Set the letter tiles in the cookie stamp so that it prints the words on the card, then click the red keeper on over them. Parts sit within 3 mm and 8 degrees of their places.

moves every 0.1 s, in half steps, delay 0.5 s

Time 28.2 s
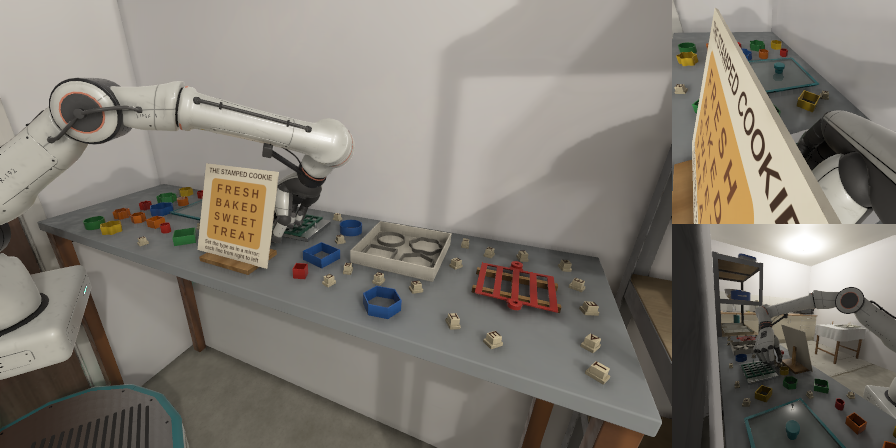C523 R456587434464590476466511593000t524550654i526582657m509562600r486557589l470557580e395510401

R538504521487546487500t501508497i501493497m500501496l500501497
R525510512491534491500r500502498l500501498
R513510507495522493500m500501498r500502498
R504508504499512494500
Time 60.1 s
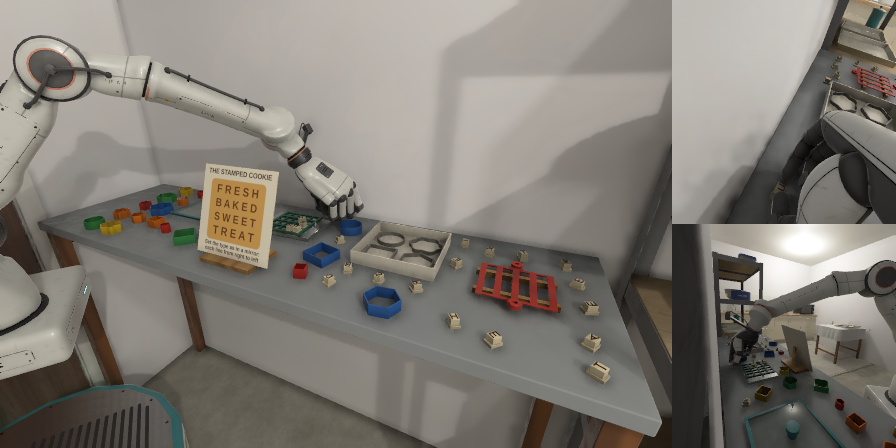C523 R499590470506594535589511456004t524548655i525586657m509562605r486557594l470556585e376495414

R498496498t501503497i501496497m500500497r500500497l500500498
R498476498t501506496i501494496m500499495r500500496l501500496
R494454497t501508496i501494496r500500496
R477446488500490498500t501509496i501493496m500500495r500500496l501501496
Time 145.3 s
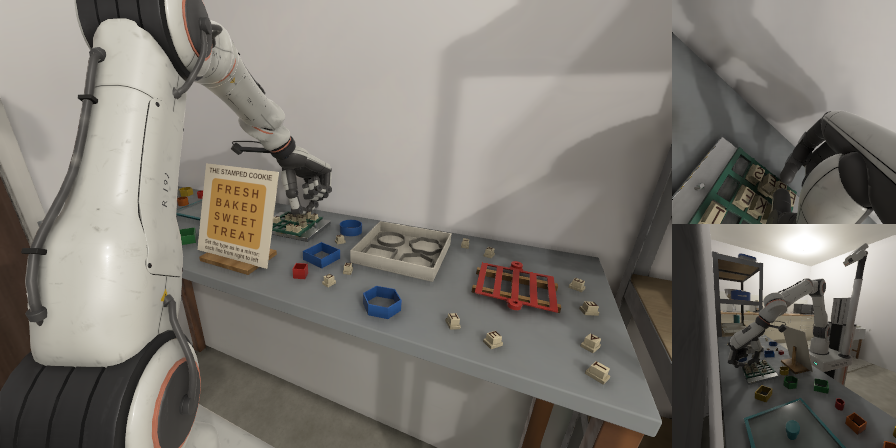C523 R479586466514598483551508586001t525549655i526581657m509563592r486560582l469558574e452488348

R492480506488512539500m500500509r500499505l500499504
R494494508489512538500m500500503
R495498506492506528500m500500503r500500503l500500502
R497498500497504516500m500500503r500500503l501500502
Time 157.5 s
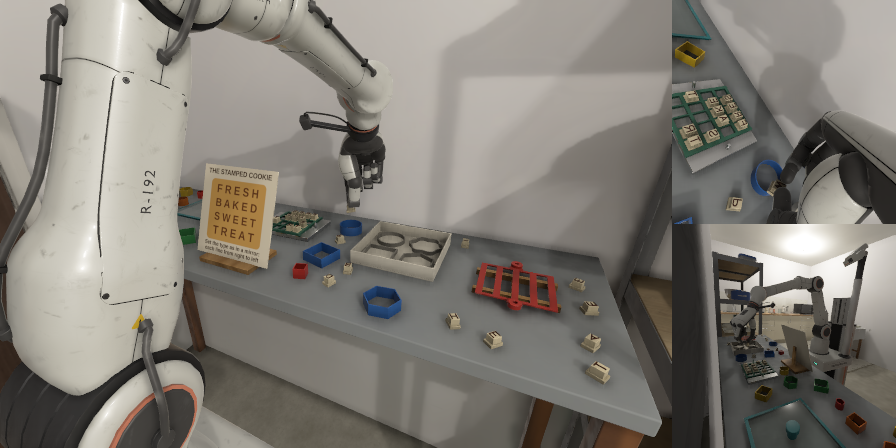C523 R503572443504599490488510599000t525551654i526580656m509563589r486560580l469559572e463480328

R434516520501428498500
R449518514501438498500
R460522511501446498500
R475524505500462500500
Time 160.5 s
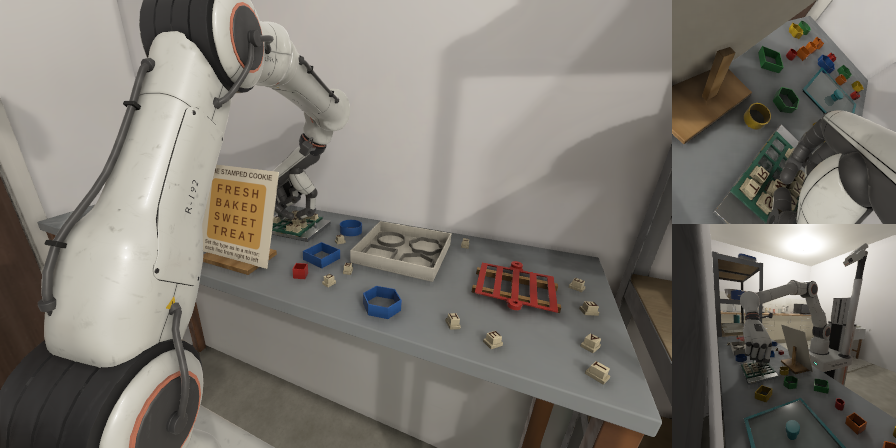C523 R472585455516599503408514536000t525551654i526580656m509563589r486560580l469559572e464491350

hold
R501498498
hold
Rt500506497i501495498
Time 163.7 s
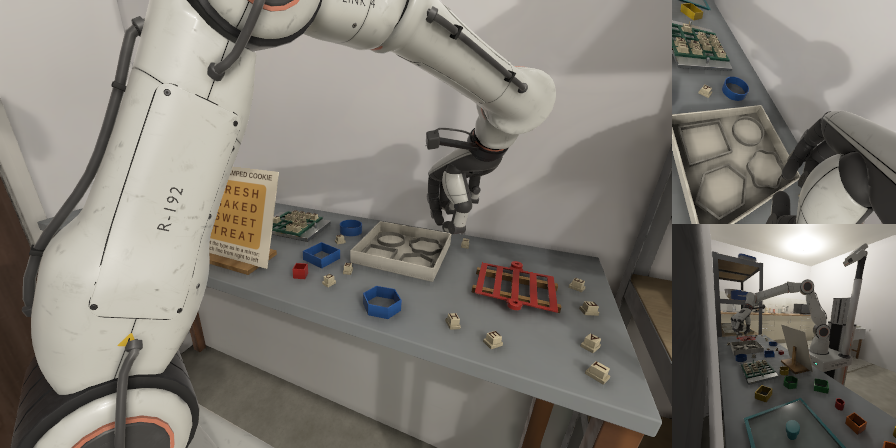C523 R560574407500600498496502600007t525546654i525588657m508561605r486557594l470555585e483484321

R595506449501544496500
R590510452501546496500
R572512461501542496500
R557514470500538494500
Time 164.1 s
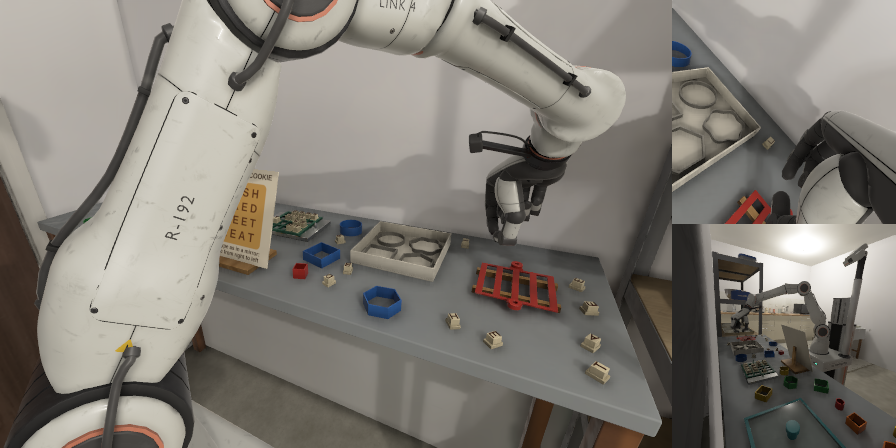C523 R582575395499600499526501597007t525546654i525588657m508561605r486557594l470555585e489486319

R538514480498528496500
R524514487500516497500
R511508496500506497500
R503502500
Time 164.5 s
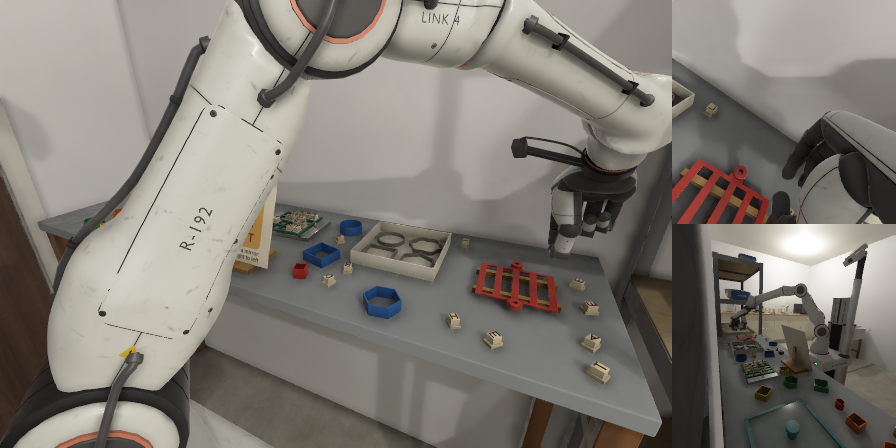C523 R603577384499600500557501582007t525546654i525588657m508561605r486557594l470555585e495489318

hold
hold
hold
hold
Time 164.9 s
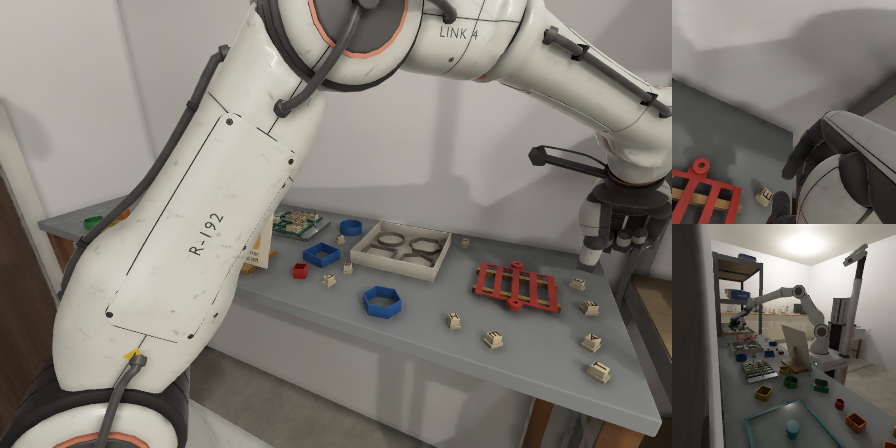C523 R611580379500600501571500571007t525546654i525588657m508561605r486557594l470555585e497491318

R494496500
hold
hold
hold
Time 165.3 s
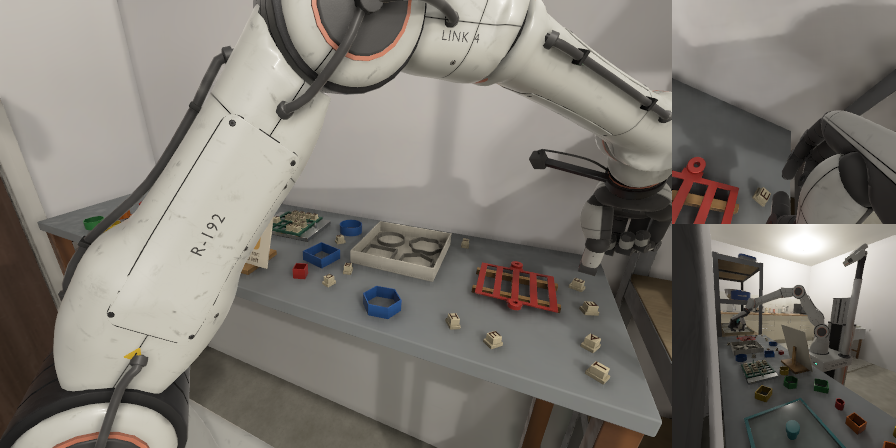C523 R611581379500600500571500571007t525546654i525588657m508561605r486557594l470555585e497491318

R496512502500504500500
R493528502500506500500
R493534502
R497528500t500502500i500498500
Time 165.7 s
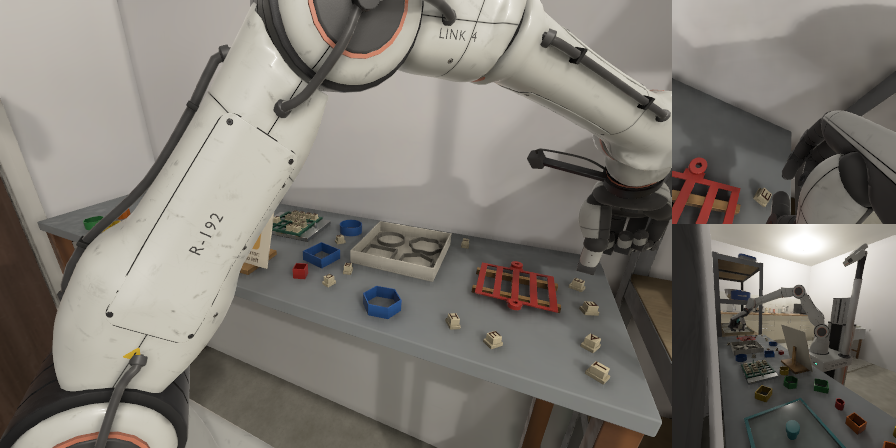C523 R611581380500600500570500571007t525546654i525588657m508561605r486557594l470555585e497490318

R497522500i500498499m500501500r500500499l501500499
R497514500i500498500m500501501r499500500l501500500
R498508499t499504500i500495500
hold
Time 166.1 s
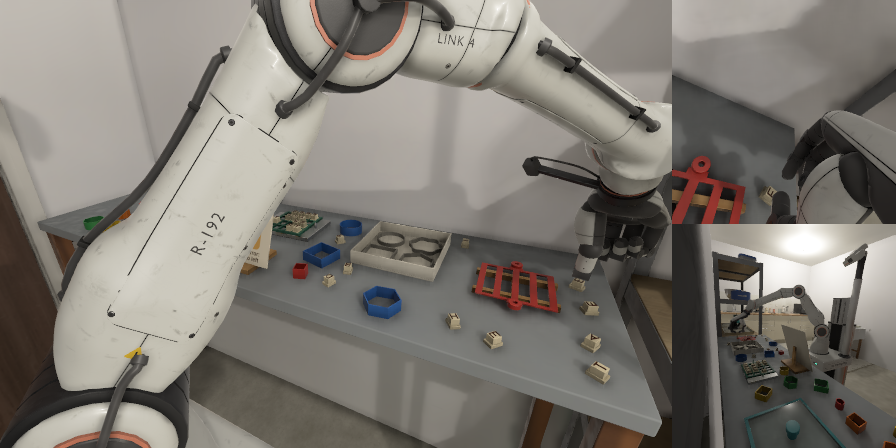C523 R610586380500600500572500569007t525546654i525588657m508561605r486557594l470555585e497491319

Rt500503500i501495500
Rt501503500i501495500r501500500
Rt500503500i500495500
Rt500499500i500499499
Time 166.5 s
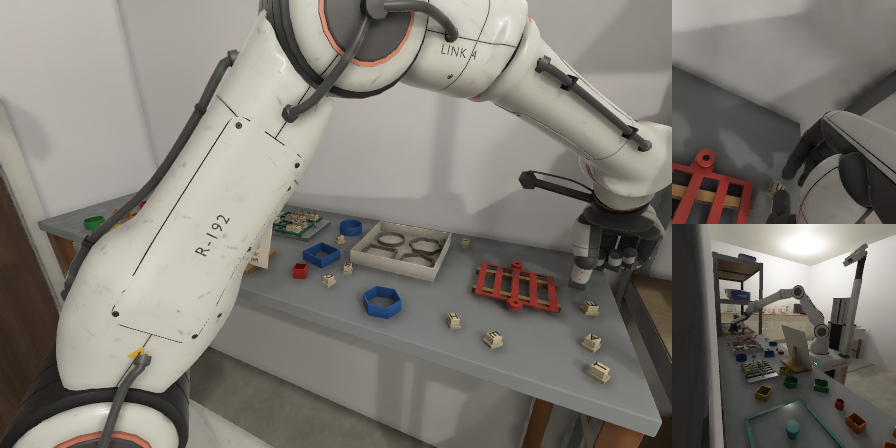C523 R610590380500600500572500569004t525549654i525585657m509562605r485557594l470555585e498492319

R497494500t500502498i500497497m500500499r500500498l500500499
R497476500t501505497i501494496m500499495r500500496l500500496
R492454504500498500500t501507497i501493497r500500496l501500496
R466442516500486500500m500500495r500500496l501501496
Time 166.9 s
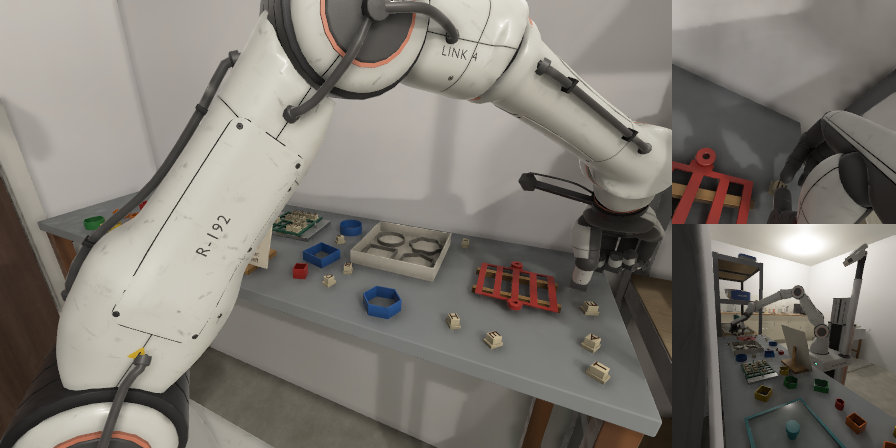C523 R610590380500600500572500569000t524551655i526581658m509562605r486557594l470555585e498492319

R436444533499472502500t501508496i501493497m500500495r500500496l501501496
R413456544497464503500r499500496
R399470551499460504500m500500496r499501496l500501497
R394480555499460504500m500500496r500501496l500501497
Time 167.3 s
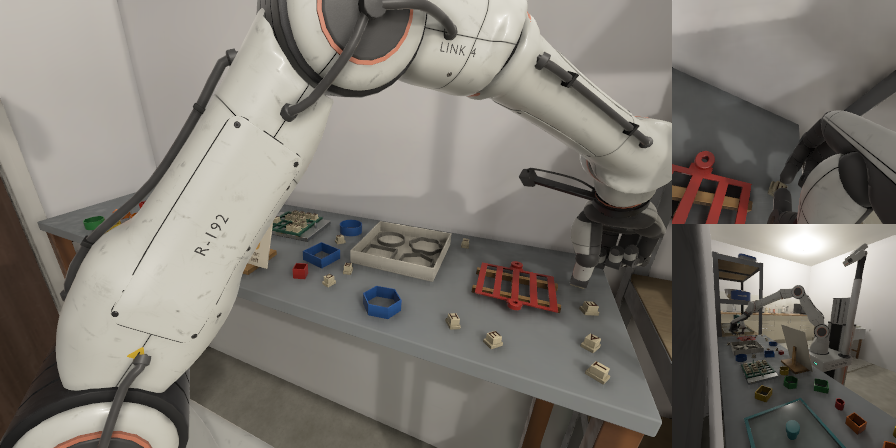C523 R610585381500600500572500569000t524551655i526580656m509561601r486557590l470555581e497491319

R391482558498462506500m500500496r500501496l500501497
R393486556498464506500m500501496r500501496l500501497
R391490555499462507500
R390492556500462506500m500502498r499502498l500501498
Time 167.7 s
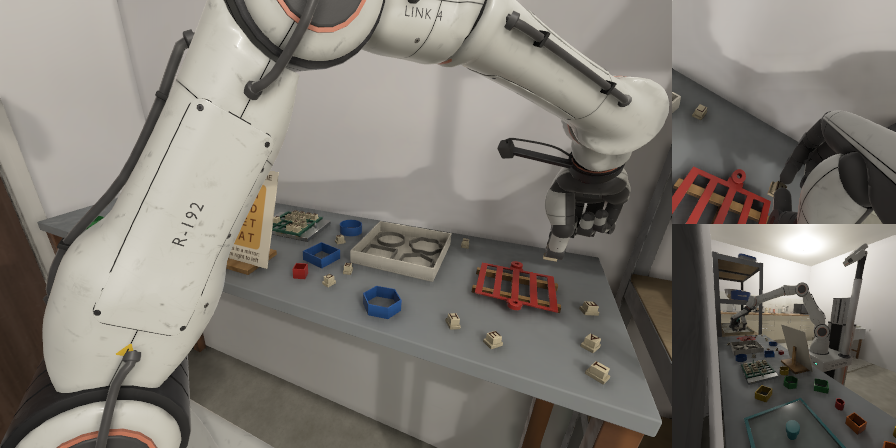C523 R593576389500600499553501585000t524551655i526580657m509561596r486557585l470557577e489486318

R390494556499464504500
R389494558498466506500
R393496556498466506500m500500499r500502499
R393498556499464504500
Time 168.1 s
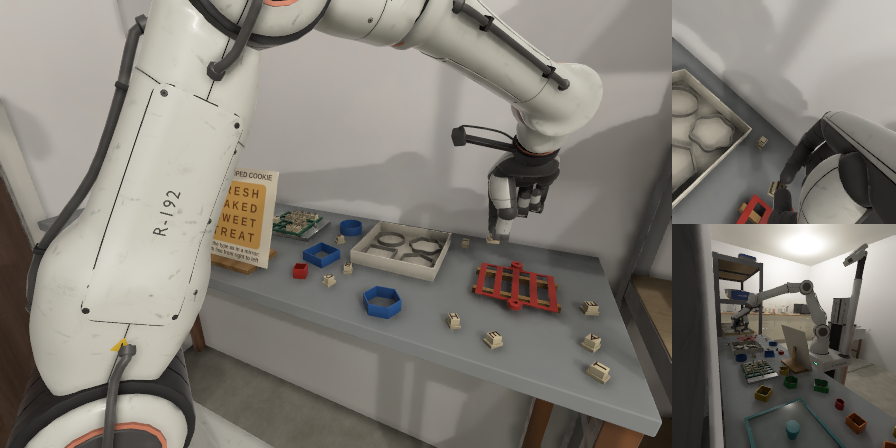C523 R570573402498600497527503596000t524551655i526580657m509562591r486558581l469558573e481482319

R391498555499464504500
R390498556499464504500
R393498556497466503500
R390500556497464503500
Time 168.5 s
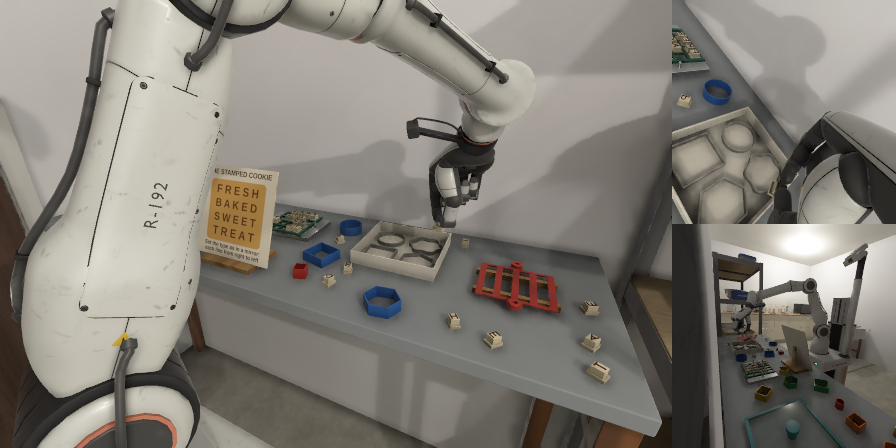C523 R547572414498600494501506600000t524551655i526580657m509564589r486560580l469559572e475481322

R393502556497464503500
R393504556497462503500
R394504555497460503500
R391506555497460503500
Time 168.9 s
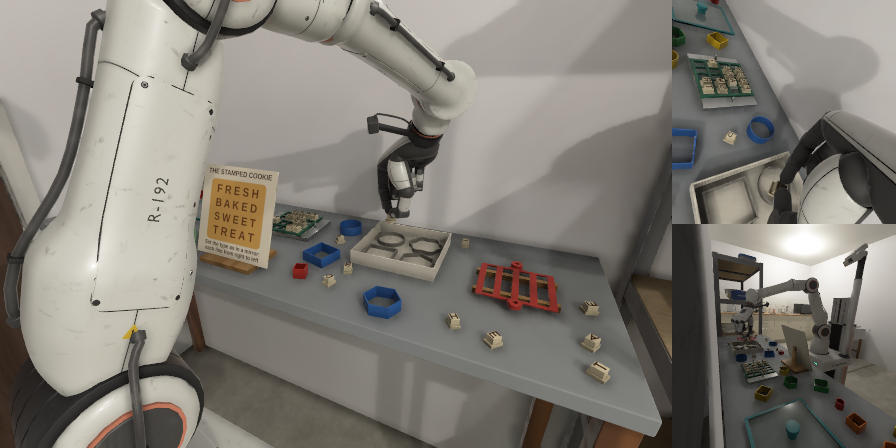C523 R523572427499600492474508596000t524551655i526580657m509564589r486561579l469559572e471481326

R395510553499460502500
R395512553499456502500
R402516548497454503500
R418520541497458503500
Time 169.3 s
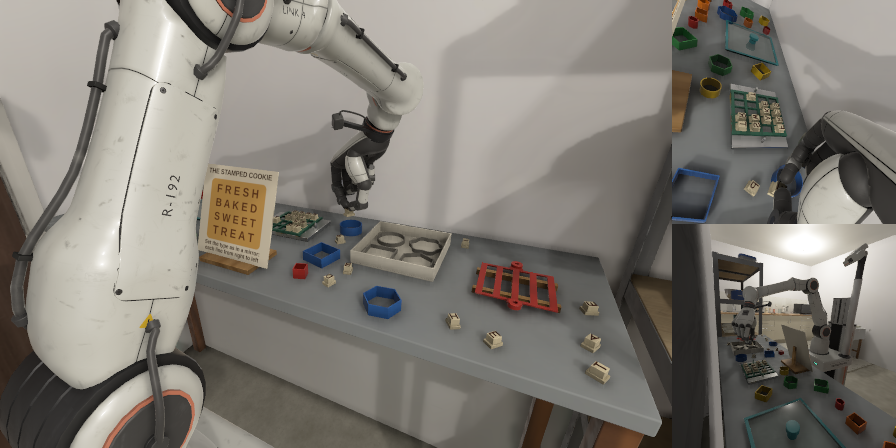C523 R503572437501599489451510587000t524551655i526580657m509564589r486561579l469559572e470483332

R435524534499462502500
R455524522500474500500
R473522511500486500500
R489512504
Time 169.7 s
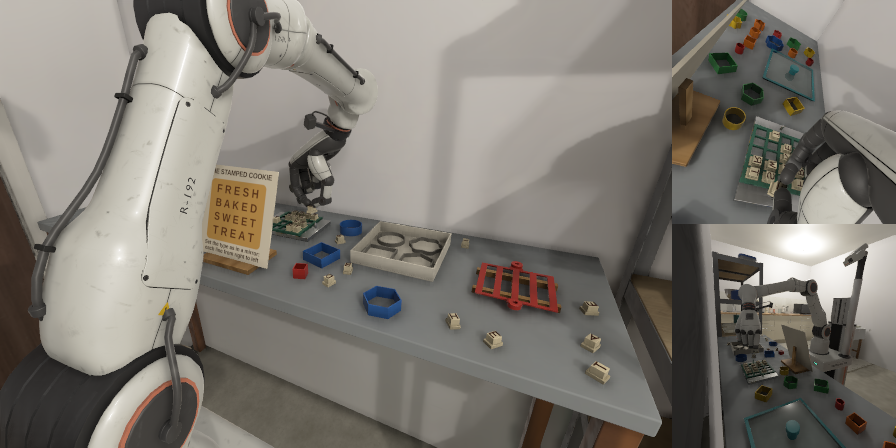C523 R478575451505599487423512563000t524551655i526580657m509564589r486561579l469559572e467490347

R497502500500498503500
hold
hold
hold
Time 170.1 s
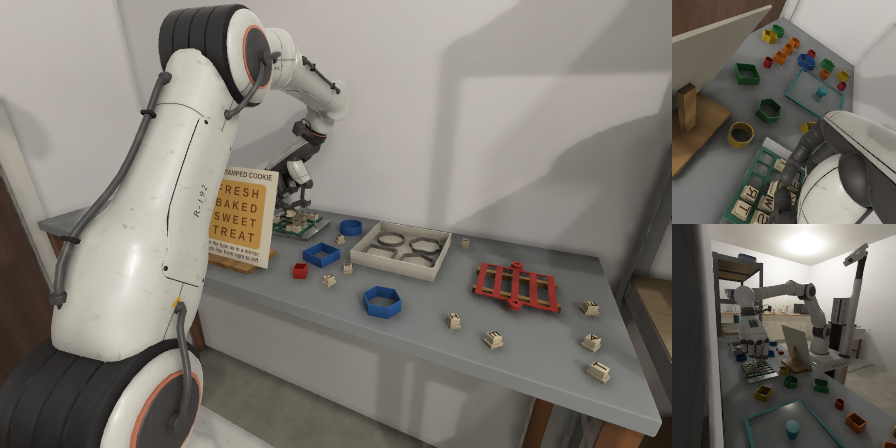C523 R468580456508599487412513546000t524551655i526580657m509564589r486561579l469559572e465495355

hold
R503498497
R504498495
hold
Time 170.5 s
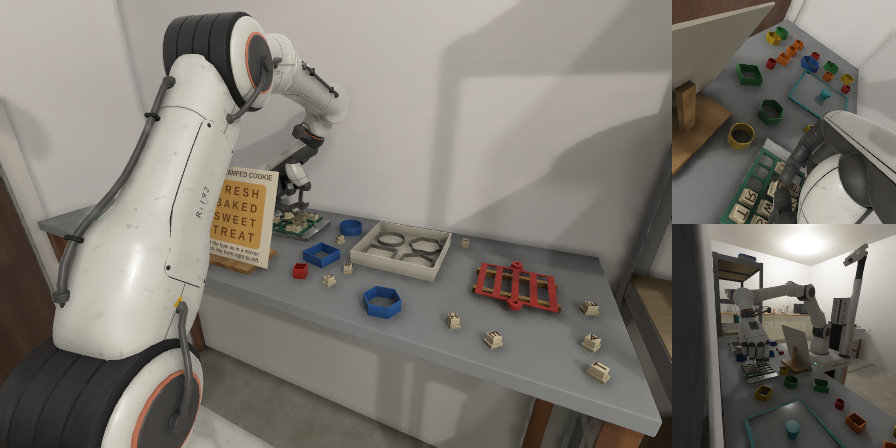C523 R467581457507599487411512544000t524551655i526580657m509564589r486561579l469559572e465497357

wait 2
R500506497500502500500
R500514497500504500500
R500516497499504502500
R500512500
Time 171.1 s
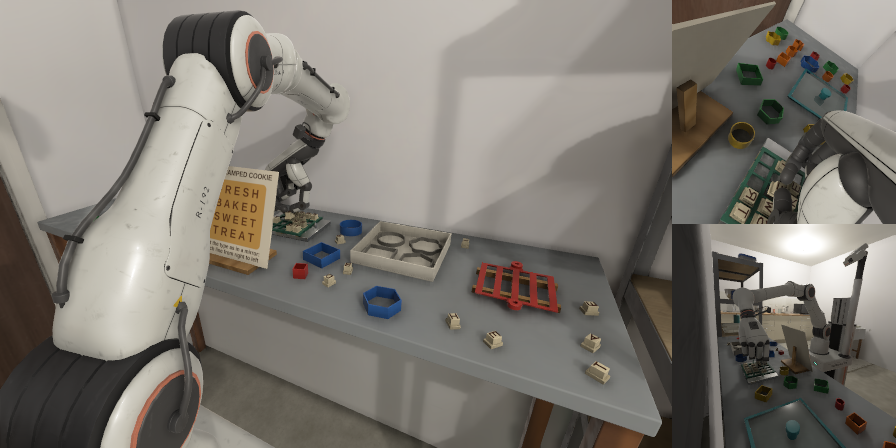C523 R467581456507599487411512545000t524551655i526580657m509564589r486561579l469559572e465497357

R501508498
R500504497
R499500502
R499498504
R499500502
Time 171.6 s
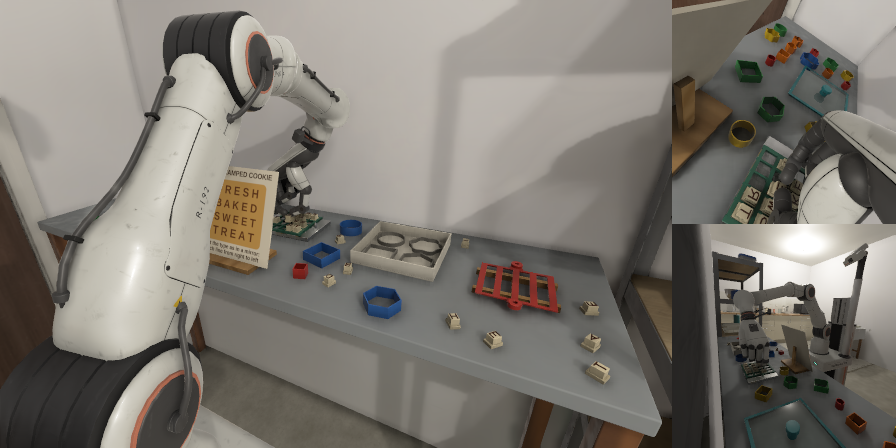C523 R467584456507599486412512546000t524551655i526580657m509564589r486561579l469559572e466497357

R500500497503500500500
R501502496509500502500
R502500494512500505500
R502500494509500505500
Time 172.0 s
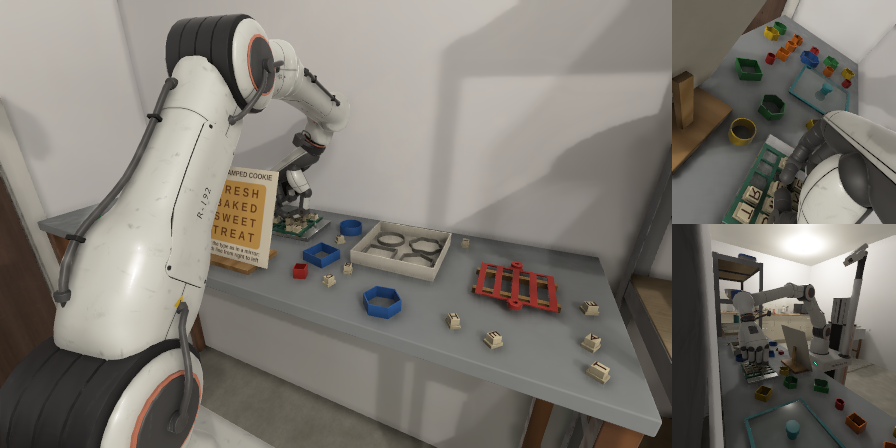C523 R467585457506599486412512547000t524551655i526580657m509564589r486561579l469559572e466498358

hold
hold
hold
Rt501506497i501495497
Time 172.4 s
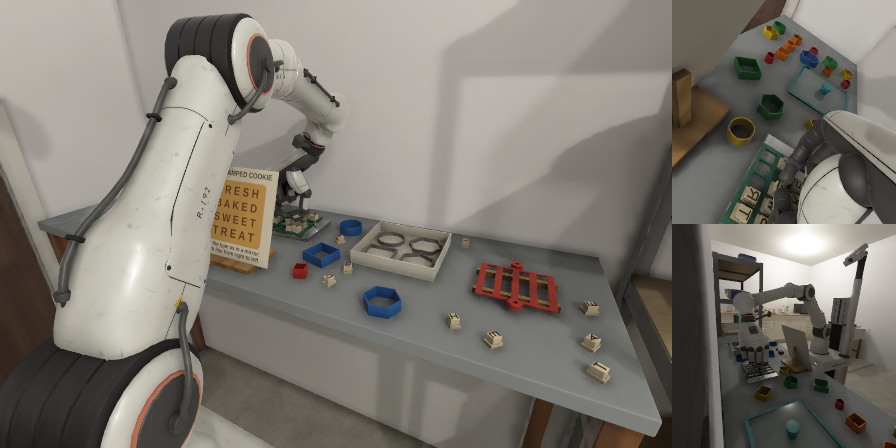C523 R467586457506599490412510547000t524551655i526580657m509564589r486561579l469559572e466496356

R501498498500502500500t500502499i500498499
R501498498500504500500t500499500i500501500
R500494497
R501474496500500500500t500498500i500502500
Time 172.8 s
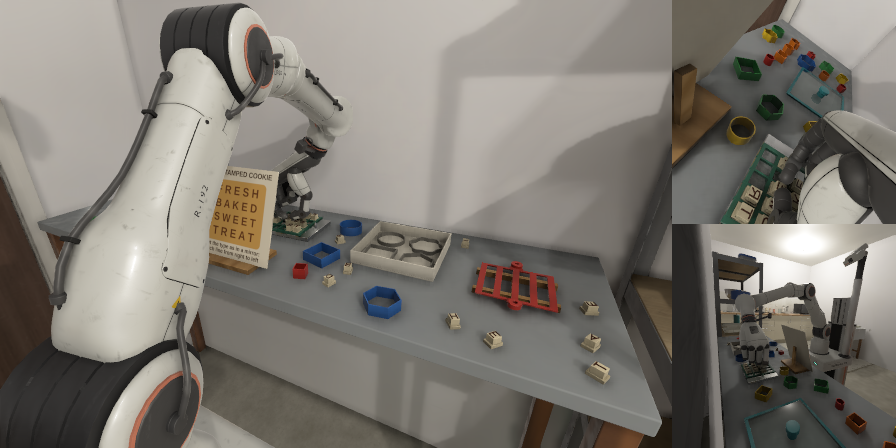C523 R467586457504600493412507547000t524551655i526580657m509564589r486561579l469559572e466495355

R506456492500500500500t500495500i499506500m500499506r500498505l501498505
R525456482500522500500i499506500m500499508l500498504
R545468468499548502500m500500508r500497509l501498508
R560476456500562503500m500500509r500499506l501499505
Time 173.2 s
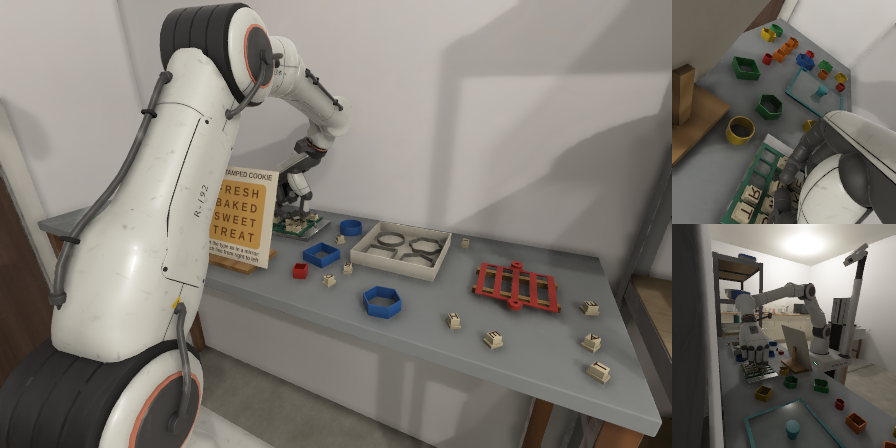C523 R467586457504600493413507549000t524551654i526581657m509564589r486561579l469559572e466495355

R568482450500568503500m500500503r500500505l501500503
R572488448502568501500m500500503r500500503l500500502
R573490447502568501500m500500503r500500503l500500502
R575492445500568500500l500500502
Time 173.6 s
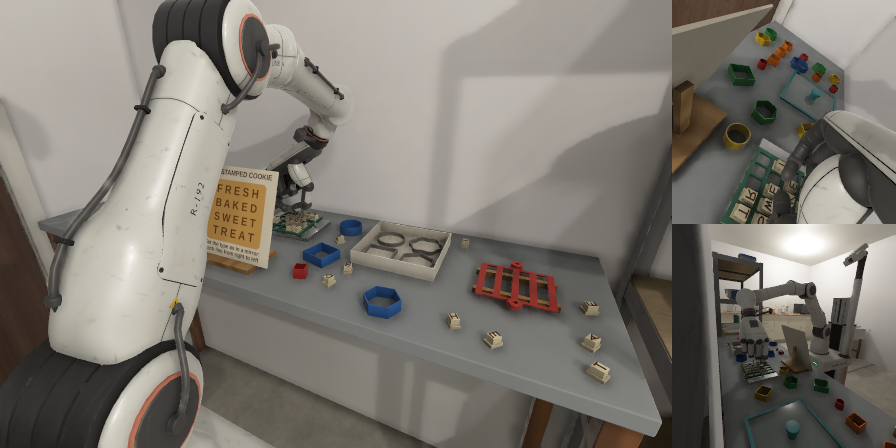C523 R471579455503600492419507558007t524546654i525587657m509562596r486559584l469557576e466490347

R576494444500566500500m500500503r500499502l501500502
R576494444501562498500
R576494444500562497500l501499501
R575496445500562497500l500499501
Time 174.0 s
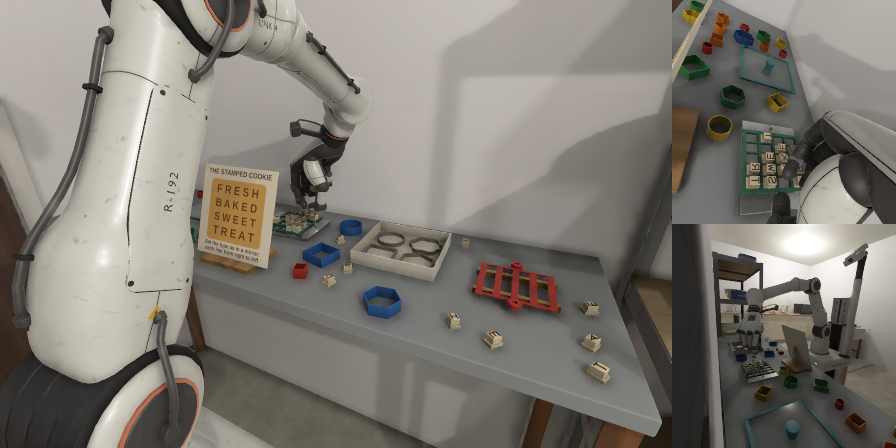C523 R485576444496600492457505590008t524545654i525588657m509562601r486558591l469556582e463481330

R575496445500560497500
R575496445500560497500
R572496448500558497500
R572498448498558499500
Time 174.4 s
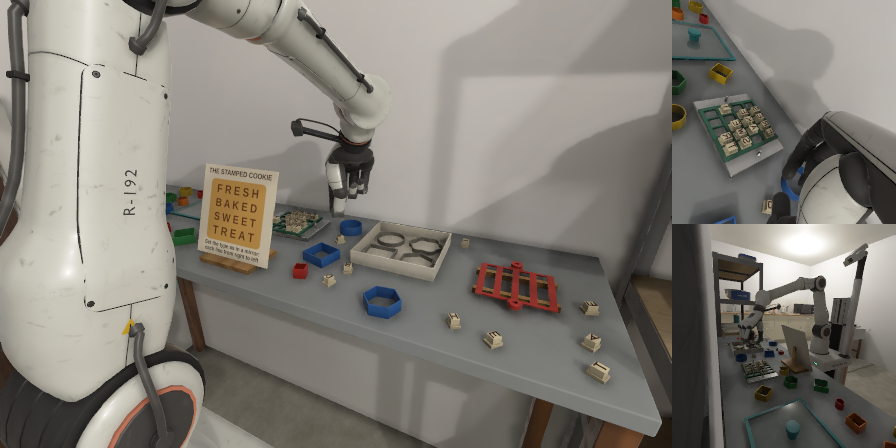C523 R501574433491599496506504600008t524545654i525588657m509562605r486557593l470556584e459476317

R569498449498556499500
R569500449498556496500
R569500449498556496500
R571500450497558497500
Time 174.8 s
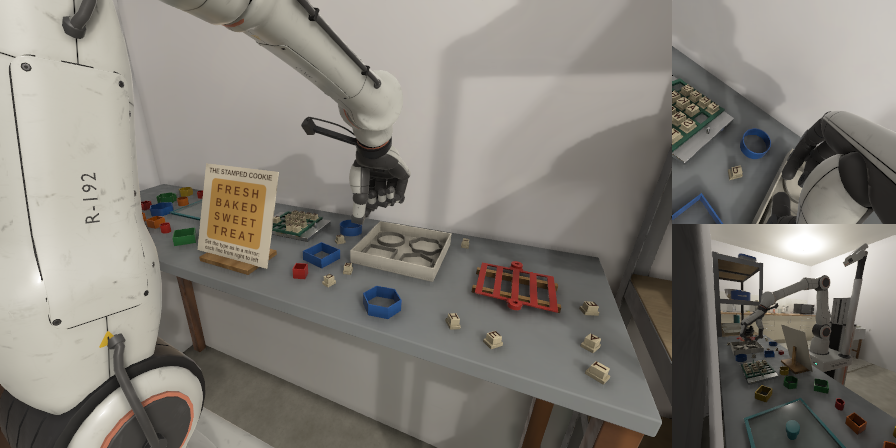C523 R517574421489599502550504587008t524545654i525588657m509562605r486557594l470555585e455475309

R575498445497560497500
R575500445498562496500
R575500445498564496500
R576502447497566497500
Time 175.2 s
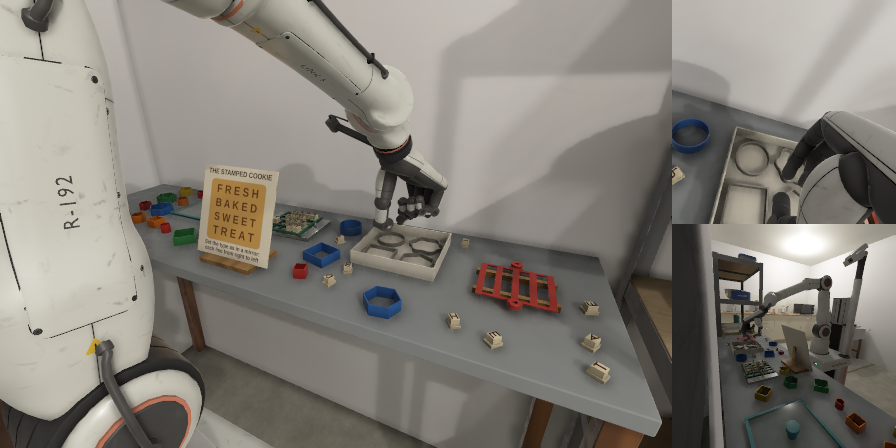C523 R532574411490599507581504558008t524545654i525588657m509562605r486557594l470555585e454475307

R575502448497566497500
R573502447495566496500
R572502448495568496500
R574504450497570497500
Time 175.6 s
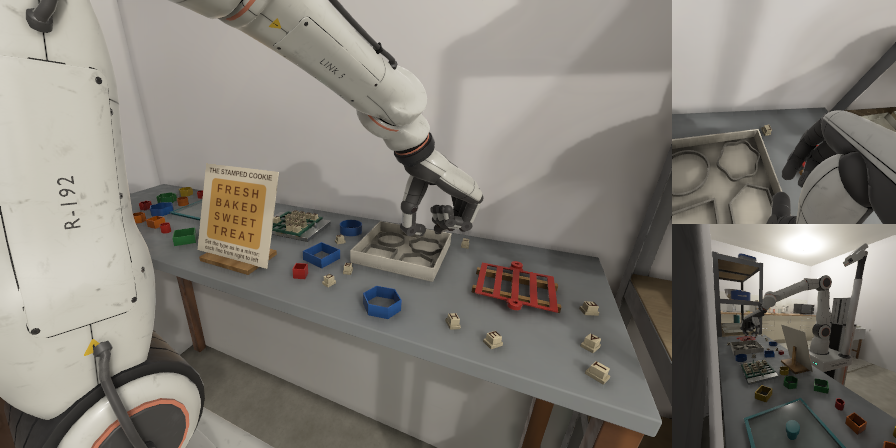C523 R548574399494599512599504515008t524545654i525588657m509562605r486557594l470555585e457475309

R571506450497568497500
R570506451495570496500
R564506455495570496500
R562506458497570497500
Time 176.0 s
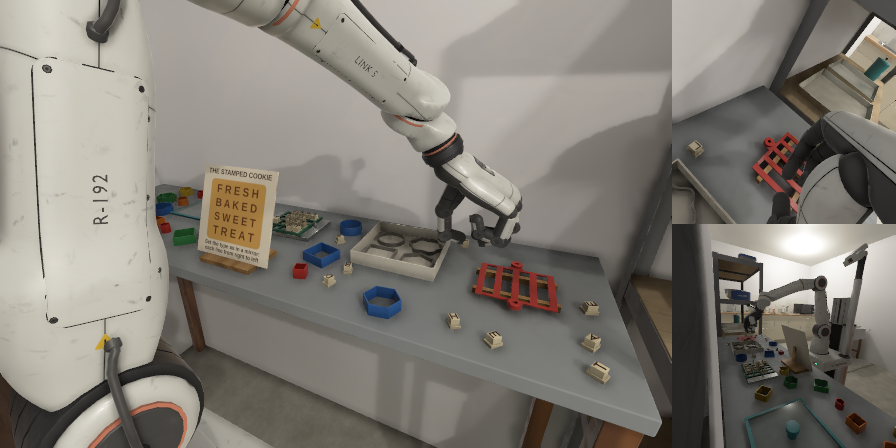C523 R565574387500599513594504466008t524545654i525588657m509562605r486557594l470555585e465477317

R560508459497572497500
R554512464496572499500
R547512469496568499500
R537514474498560499500
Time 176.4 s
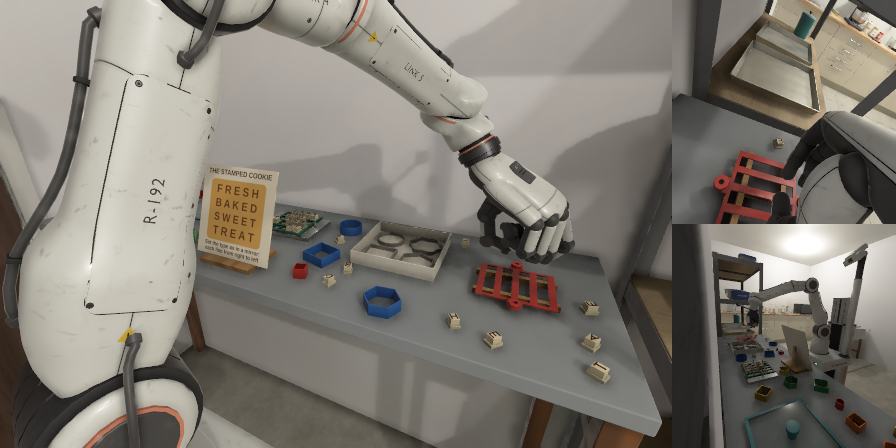C523 R580575377508599510565503424008t524545654i525588657m509562605r486557594l470555585e478484327

R528514479498550499500
R521514484497536500500
R516514490497522500500
R508508494
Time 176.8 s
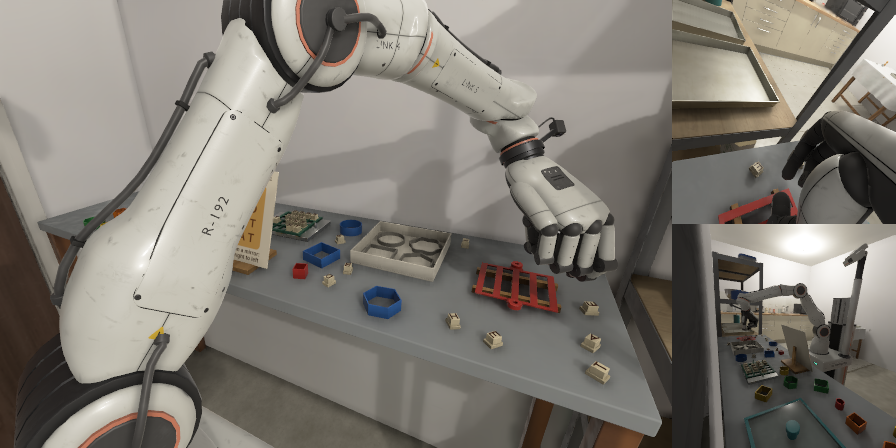C523 R593577368513599503517501401008t524545654i525588657m509562605r486557594l470555585e496497337

R503502497500502500500
hold
hold
R497498500
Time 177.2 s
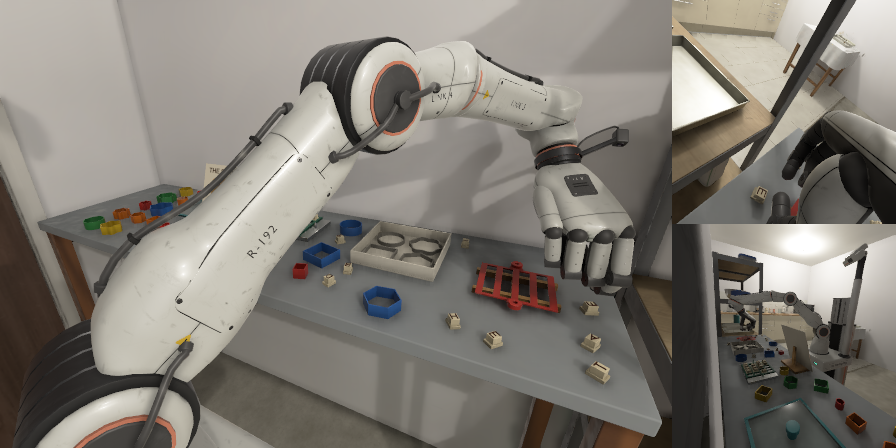C523 R599580364513599498483500401008t524545654i525588657m509562605r486557594l470555585e507509340

hold
R496498502
R494498500
hold
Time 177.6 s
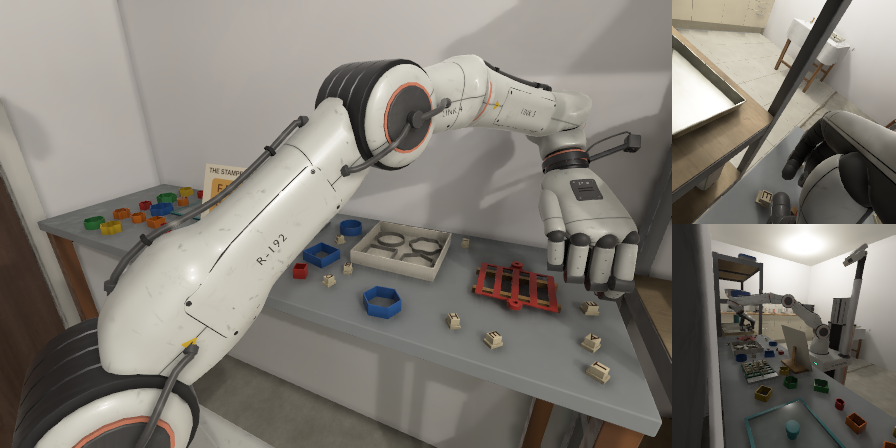C523 R600581363513599497481500402008t524545654i525588657m509562605r486557594l470555585e507510341

hold
hold
R504512498500502500500
R510526498
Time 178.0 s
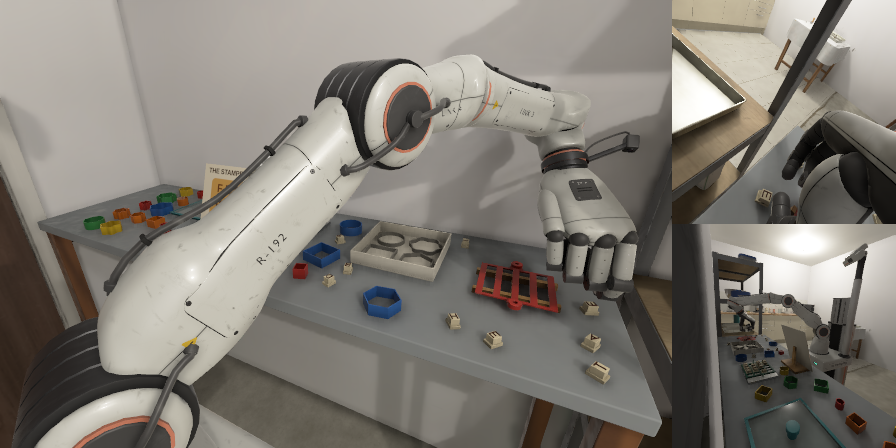C523 R599581364513599497481500402008t524545654i525588657m509562605r486557594l470555585e507510341

R510532498500502500500
R504528498t500502500i500498499
R498522499i500497499
R498516499
R498508499t500504500i501495500
